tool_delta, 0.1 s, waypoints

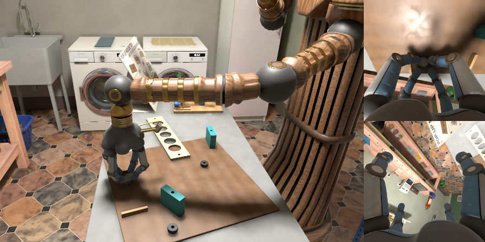R -200 -3 1272, -55 82 -17, 26 -3 -97, 195, tips 0 -110 179, 109 0 179, 0 109 179, -109 0 179. L -162 568 720, 0 100 0, 92 0 -39, 33, tips 0 27 178, 26 0 177, 0 -26 177, -26 0 177. Base. Camera 611, 1 46 89, 100 -3 0

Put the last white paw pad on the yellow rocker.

R500500500500501500500m500500500r500500500 L501500515500500500492t500495498i493500497m500507497r507500497 B500500500
